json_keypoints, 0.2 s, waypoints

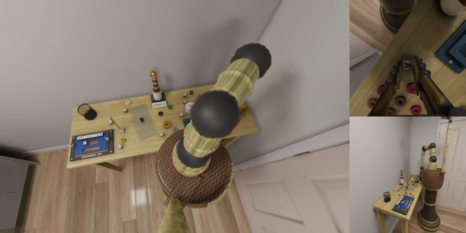R 43 -323 42, 1 1 -100, 100 -1 1, 21. Camera 9 137 1068, 27 -34 -90, -79 -62 0
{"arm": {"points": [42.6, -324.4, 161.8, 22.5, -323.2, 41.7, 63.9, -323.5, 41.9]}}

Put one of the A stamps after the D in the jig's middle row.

{"arm": {"points": [54.6, -321.1, 202.7, 38.1, -320.1, 82.6, 71.6, -320.5, 82.7]}}
